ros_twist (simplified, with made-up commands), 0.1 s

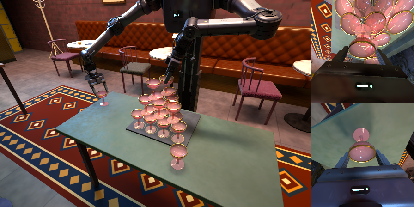R 394 -513 837, 10 39 -91, -97 25 0, 79. L 375 5 1047, 16 -37 -91, 92 39 0, 87. Base. Camera 1124 351 1399, -74 -41 -53, -48 88 -2

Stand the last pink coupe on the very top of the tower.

right_twist: {linear: {x: -0.004, y: 0.004, z: 0.118}, angular: {x: 0.00, y: 0.00, z: 0.00}}
right_gripper: {position: 0.071}
left_twist: {linear: {x: 0.001, y: 0.003, z: 0.071}, angular: {x: -0.04, y: 0.01, z: 0.05}}
left_gripper: {position: 0.087}
cmd_vel: {linear: {x: 0.000, y: 0.000}, angular: {z: 0.00}}
